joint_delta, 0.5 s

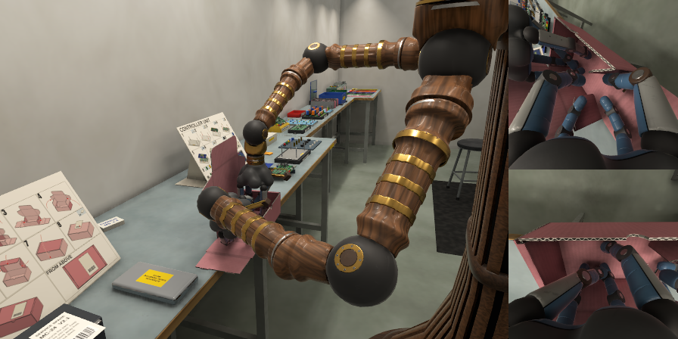R joints 13 93 -122 94 88 -57 29, 635 39 830, 3 1 -100, 60 80 3, 0, tips 0 25 162, 34 -1 187, -1 33 189, -31 5 189. L joints 79 48 -99 104 92 -60 5, 620 171 852, 19 -79 -58, -94 2 -34, 50, tips 0 38 178, 33 0 177, 1 -32 176, -33 0 177. Torso joints 352. Base. Camera 98 1080 1362, 44 -85 -31, -89 -45 -4

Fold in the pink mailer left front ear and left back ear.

R497490495489505499488500t500502498i504497504m501497500r492502502 L502507501503498494705505t500501501i500500500m499497501r499500499 T499
